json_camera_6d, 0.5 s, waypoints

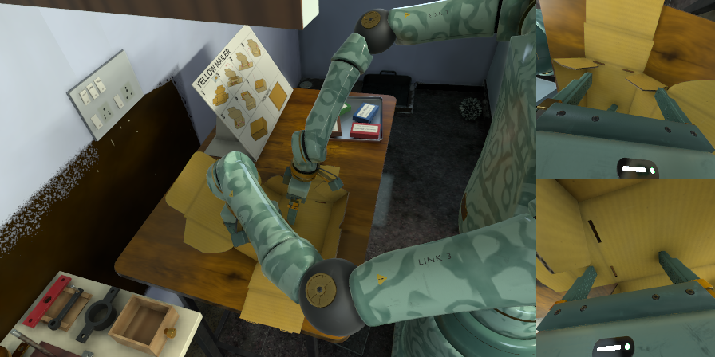R 77 66 944, -8 66 74, -31 70 -65, 109. L -8 140 776, 27 69 67, -92 -3 40, 110. Base. Camera 730, -13 -71 -70
{"right": {"position": [0.077, 0.066, 0.944], "rotation": [0.949, 0.277, -0.150, -0.306, 0.695, -0.651], "gripper": 0.109}, "left": {"position": [-0.008, 0.140, 0.776], "rotation": [-0.299, 0.723, -0.623, -0.915, -0.033, 0.401], "gripper": 0.110}, "base": [0.000, 0.000, 0.000]}

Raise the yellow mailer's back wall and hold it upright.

{"right": {"position": [0.079, 0.075, 0.955], "rotation": [0.948, 0.278, -0.153, -0.309, 0.699, -0.645], "gripper": 0.110}, "left": {"position": [0.038, 0.154, 0.766], "rotation": [-0.270, 0.782, -0.561, -0.914, -0.025, 0.404], "gripper": 0.110}, "base": [0.000, 0.000, -0.001]}
